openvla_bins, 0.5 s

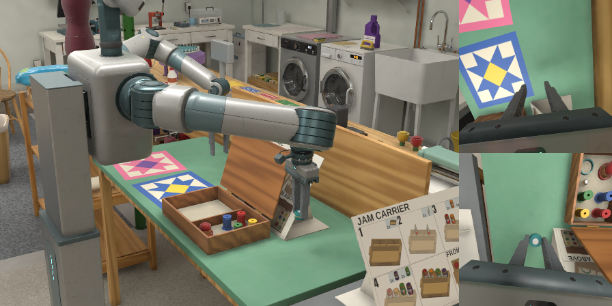R 221 183 1786, 2 94 34, -40 -31 87, 34. L -41 -8 2307, 0 94 34, 89 -15 42, 48. Base. Camera 913, 0 -94 -34

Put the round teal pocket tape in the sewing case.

121 126 127 128 129 129 57 128 128 128 128 128 128 95 128 128 128
